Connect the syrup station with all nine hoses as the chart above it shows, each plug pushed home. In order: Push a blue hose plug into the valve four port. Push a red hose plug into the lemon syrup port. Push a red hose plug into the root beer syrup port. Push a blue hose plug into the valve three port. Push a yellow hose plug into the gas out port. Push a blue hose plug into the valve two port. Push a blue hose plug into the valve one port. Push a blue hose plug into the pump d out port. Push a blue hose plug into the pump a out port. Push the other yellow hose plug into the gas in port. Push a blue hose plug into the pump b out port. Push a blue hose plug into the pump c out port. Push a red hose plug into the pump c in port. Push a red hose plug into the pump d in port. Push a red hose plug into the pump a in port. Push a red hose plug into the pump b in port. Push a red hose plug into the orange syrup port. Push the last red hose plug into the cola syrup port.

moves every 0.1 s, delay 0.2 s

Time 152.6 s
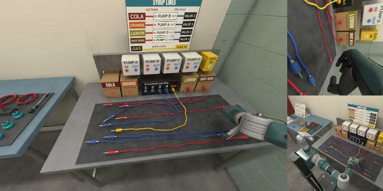C541 R627615330569571511485499599017t517525606i517569608m506544574r490540566l478539559e625542232 E494541

R512520497
R502514499
hold
hold
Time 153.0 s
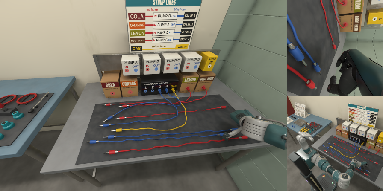C541 R632621328570571505492500600017t517525606i517569608m506544574r490540566l478539559e625544234 E494541

hold
R497518503497502499500
R495535507495503499500
R496541506
R499532503498500500500
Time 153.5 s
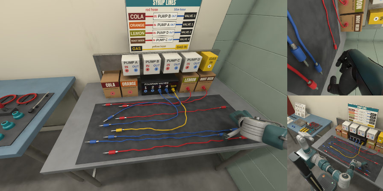C541 R632626329571571502494503600017t517525606i517569608m506544574r490540566l478539559e626549239 E494541

R505520500
R510510500500500500500
R509503499
hold
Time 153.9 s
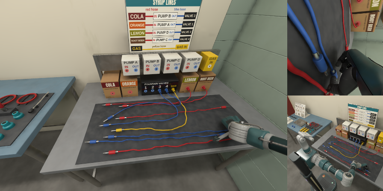C541 R633637330571570500495506600017t517525606i517569608m506544574r490540566l478539559e626554243 E494541

hold
hold
hold
hold
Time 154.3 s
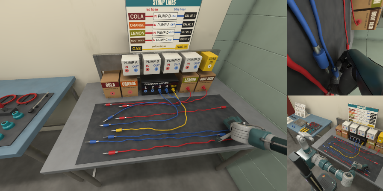C541 R635638330571571500495505600017t517525606i517569608m506544574r490540566l478539559e626553243 E494541

R500500500
hold
hold
R499500500
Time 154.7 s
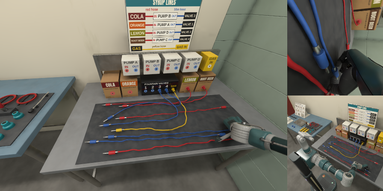C541 R635637330571571500495505600017t517525606i517569608m506544574r490540566l478539559e626553243 E494541

hold
hold
hold
R499501500
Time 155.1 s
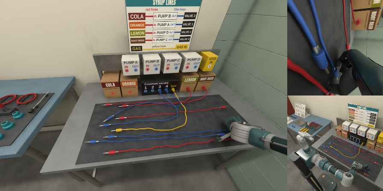C541 R635637331571571500495505600017t517525606i517569608m506544574r490540566l478539559e626553243 E494541

R499502501
hold
hold
hold
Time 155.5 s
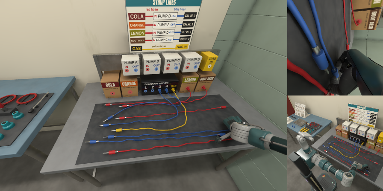C541 R635638331571571500495505600017t517525606i517569608m506544574r490540566l478539559e626554243 E494541

Rt500504500i500495500
hold
Rt500504500
Rt500503500i500495500
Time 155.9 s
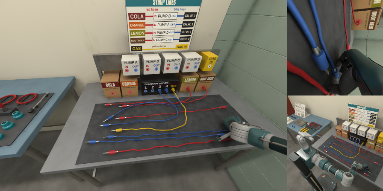C541 R635638331571571500495505600014t517526606i517567608m506544574r490540566l478539559e626554243 E494541

Ri500495500
Rt500502500
Rt500497500i501495500
Rt500499500i500499500
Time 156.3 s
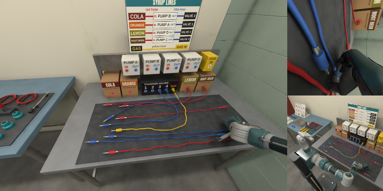C541 R635638331571571500495505600007t517530606i518561608m506544574r490540566l478539559e626554243 E494541

Rt501508496i502492495m500500498r500500499l501500499
Rt502519492i503485490m500500497r500500497l501500497
Rt503524487i504480485m500500497
Rm500500497r500500497
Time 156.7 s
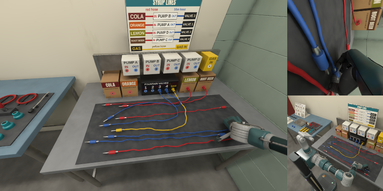C541 R635638331571571500495505600006t518531606i519559607m506544573r491540565l479539558e626554243 E494541

R499495500t503524486i504478484m500500497r500500497l500500498
R499487500m500500497l500501498
R497474500i504477484m500500497r500500497l500501498
R494462501500498499500
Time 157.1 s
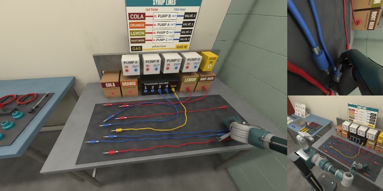C541 R635635331571571500495505600005t518532607i519560608m506544569r491540561l479540555e626553242 E494541

R482460506499493499500m500500497r499500497l500501498
R467470512499487499500
R455481517498483498500m500500497r500501498l500501498
R451488519498481498500
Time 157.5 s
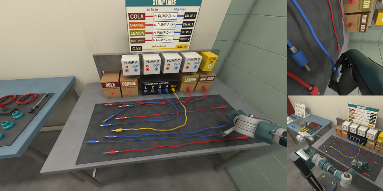C541 R627621334571570506485506599005t519532607i519560608m506544566r490540558l479541553e626548239 E494541

R451491519498481498500
R452493518498481498500m500501498r500501499l500500499
R451494518498481498500
R451496518498481498500
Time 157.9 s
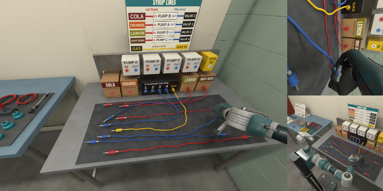C541 R607616343569568524459510591005t519532607i519560608m506544564r491541557l478541552e626553244 E494541

R452497519498481498500r499501499
R453497519499481498500
R453499519499481498500e493517524
R452500518498481498500e491514527
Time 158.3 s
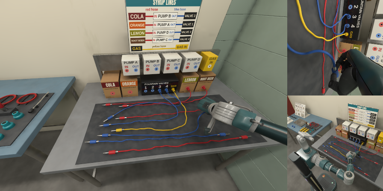C541 R590615351563567538438514578005t519532607i519560609m506545562r490542556l478541551e624562253 E494541

R452499519498481498500e489515528
R452500519498481498500
R453500518499481499500
R453499519499481499500
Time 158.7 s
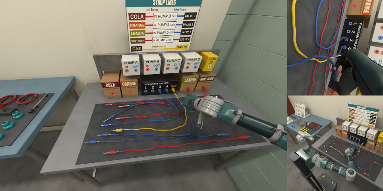C541 R567615361551567554418519554005t519532607i519560609m506545562r490542556l478541551e619569265 E494541

R453499519498481498500
R453498519498481498500
R453497519498481498500
R453497519498481498500
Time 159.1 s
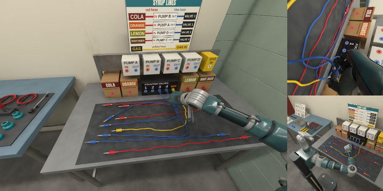C541 R549615368538568563408522532005t519532607i519560609m506545562r490542556l478541551e611575278 E494541

R453497520498481498500
R454497521499481498500
R459498525499484499500
R468500531499488499500
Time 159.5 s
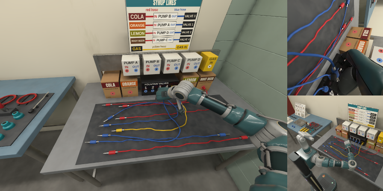C541 R529613377521569569403525505005t519532607i519560608m506545562r490542556l478541551e600577292 E494541

R479501531499493499500
R490502525500497500500
R497502516
R499501507
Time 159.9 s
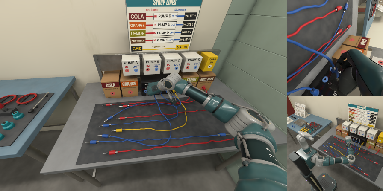C541 R517614391511570571404526490005t519532607i519560608m506545562r490542556l478541551e588577301 E494541

R499500501
Rt501523484i505477483r500501500
hold
hold
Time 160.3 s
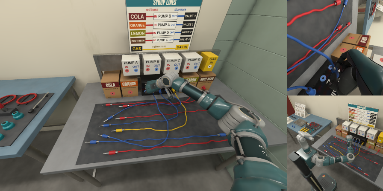C541 R517614393511570571404526490005t519532607i518560608m506545562r490542556l478541551e586578302 E494541

hold
R500503499e501496501
R503513501499499499500e499500501
R506524504498498499500
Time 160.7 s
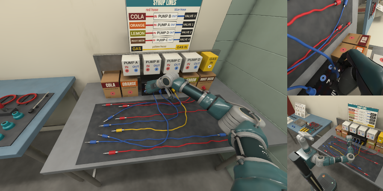C541 R517614393511570571404526490005t519532607i518560609m506545562r490543556l478541551e586577302 E494541

R507532505497498500500
R507531507497498500500
R505523510
R502514512499499500500
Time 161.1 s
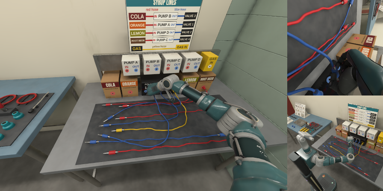C541 R519624395510572569404526487005t519532607i518560609m506545562r490543556l478541551e584581302 E494541

R500506508
hold
hold
hold
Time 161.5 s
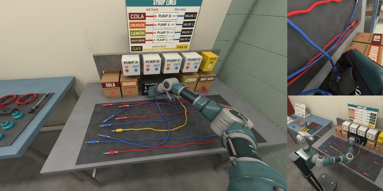C541 R520629399509573568404525485005t519532607i518560609m506545562r490543556l478541551e581582303 E494541

R499500500
hold
hold
R499500500
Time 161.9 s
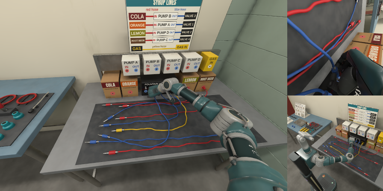C541 R520629399509573568404526485005t519532607i518560609m506545562r490543556l478541551e581582304 E494541

R499500501
R498500502
R497500502
R497501502t500523484
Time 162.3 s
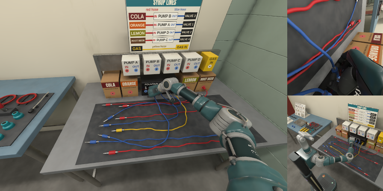C541 R520629400509573568404525485005t519532607i518560609m506545562r490543556l478541551e580582304 E494541

R498501502
R499501503
R499500504
R498500504
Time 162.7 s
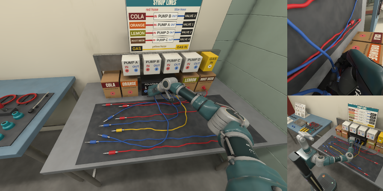C541 R520629401509573568404525485005t518532607i518560609m506545562r490543556l478541551e578582305 E494541

R498500503
R499500504
R500500498
hold
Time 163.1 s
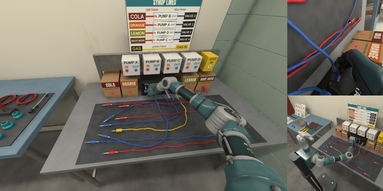C541 R519629403509573568404526485005t518532607i518560609m506545562r490543556l478541551e577582306 E494541

hold
hold
hold
hold
R499500500
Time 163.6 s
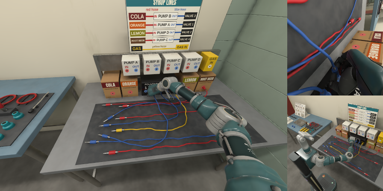C541 R520629403509573568404525485005t518532607i518560609m506545562r490543556l478541551e577582305 E494541

R499500501
R499499504
R499499507
R498499510503500500500
R498500511505499500500
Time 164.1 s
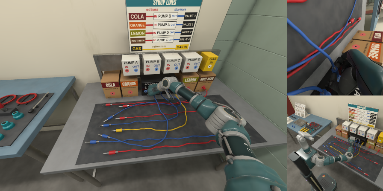C541 R520629403509573568405526485005t518532607i518560609m506545562r490543556l478541551e576582306 E494541

R499499511507498501500
R499499513508498501500
R499498515506499501500t501523485
R499499514
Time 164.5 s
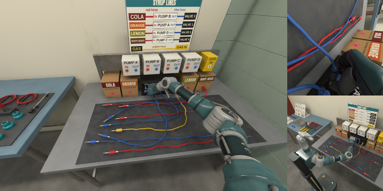C541 R519629407507569572405526484005t520533606i518560608m506545562r490543556l478541551e575584307 E494541

R499499510502500500500
hold
hold
R500499504
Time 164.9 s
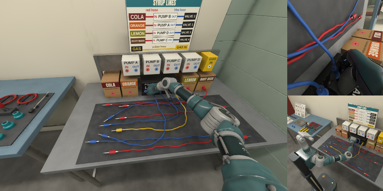C541 R519629410505566575405526484005t521532606i518560608m506545562r490543556l478541551e573584308 E494541

R500499501
R500500498
R500500495
R500500495
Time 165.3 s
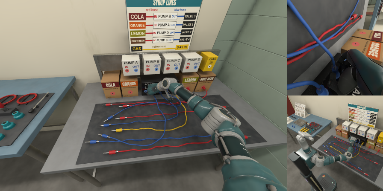C541 R519629409506565575405526484005t521532607i518560608m506545562r490543556l478541551e575584306 E494541

hold
hold
hold
hold
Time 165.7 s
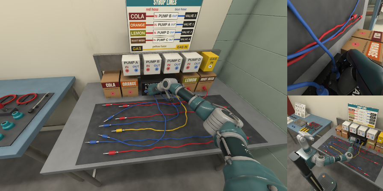C541 R519629408506565576405526485005t520533607i518560609m506545562r490543556l478541551e576584305 E494541

hold
R499500499
hold
hold
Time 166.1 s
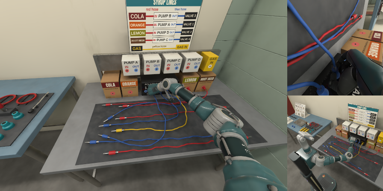C541 R519629408506565575405526485004t519533607i518560609m506545562r490543556l478541551e576584305 E494541

hold
R499500499
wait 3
Rt501517491i504483489
Rt500505498i501494498
Rt500499500i500501500
Rt500498500
Rt500498500i500502500
Rt500497500i500502499
Rt499494500i499507499m500499502r500499502l500499501
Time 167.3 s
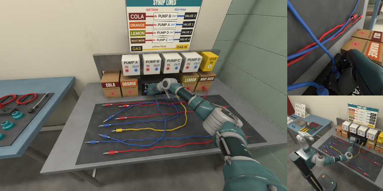C541 R519629408506565575405526485008t519530607i518562609m506545562r490543556l478541551e575584306 E494541

Rt498492500i499508499m500499506r500497503l500499503
Rt498496499m500500507r500498506
Ri500502500m500500506r500500504l501499505
R499498497t499502500m500500506r500500503
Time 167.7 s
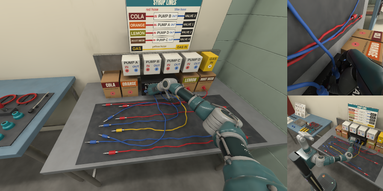C541 R519629408506565576405526485018t518523607i517570608m506544568r490540561l478540554e575584306 E494541

R499492490r500500502
R498485480t500501500m500500503r500500502l500500502
R499478470r500500502
R501475462m500500501r500500502l500500502
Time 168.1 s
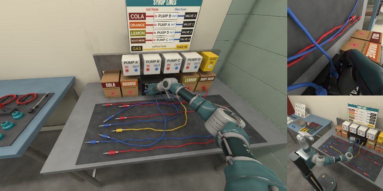C541 R519626404506565576405526485017t517525607i517569608m506544573r490541563l478540557e579583304 E494541

R505475456r500500502
R509476452500502501500
R516479451500505501500
R522483452501509502500r500499501
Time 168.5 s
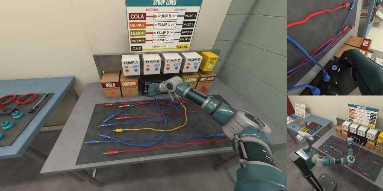C541 R522614384507565576404526487016t517525606i517569608m506544574r490541566l478540559e594580295 E494541

R528490458501514502500
R531495465501518503500
R532499471501519503500
R532501475501519503500
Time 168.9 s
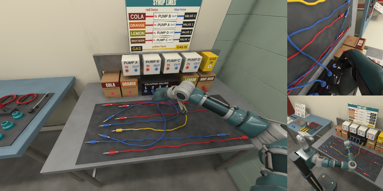C541 R534610368521564574403522508016t517525606i517569608m506544574r490540566l478540559e608577282 E494541

R532502476501519503500
R532502477502520503500
R532502477502520503500
R532501478502519503500
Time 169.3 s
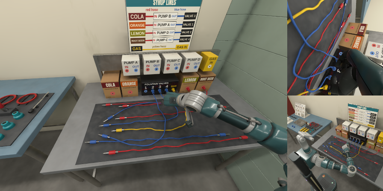C541 R547611359536564568407518532016t517525606i517569608m506544574r490540566l478540559e616574269 E494541

R533501478501519503500
R533501477501519503500
R532501477502519503500
R532501478502520503500
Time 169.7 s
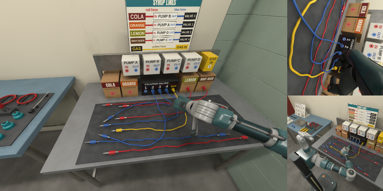C541 R562611350551564557419513557016t517525606i517569608m506544574r490540566l478540559e621568259 E494541

R532501478501520503500
R533501478501519503500
R533502478502519503500
R533503478501519503500
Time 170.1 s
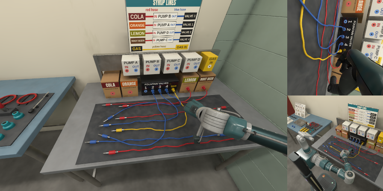C541 R576611340562566543438508578016t517525606i517569608m506544574r490540566l478540559e625560250 E494541

R533504478501520503500
R533504478501520502500
R533505478502519502500
R534506478502519503500
